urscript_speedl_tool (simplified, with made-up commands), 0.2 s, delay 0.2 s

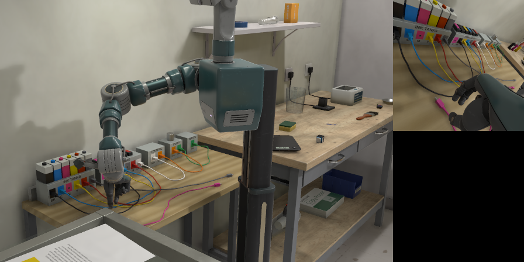R -267 674 1392, -6 100 4, 5 -4 100, 21, tips 15 29 124, 24 64 125, 6 65 125, -10 40 66, -21 39 60. Base. Camera 746, 1 29 96, 100 -2 0

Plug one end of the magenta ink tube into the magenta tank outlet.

speedl(in_tool([0.013, 0.015, 0.078, -0.07, 0.04, 0.53]), a=5)
rq_move(202)
set_thumb([0.000, 0.000, 0.000])
set_index([0.000, 0.000, 0.000])
set_middle([0.000, 0.000, 0.000])
set_ring([0.000, 0.000, 0.000])
set_little([0.000, 0.000, 0.000])
set_base([0.000, 0.000, 0.00])
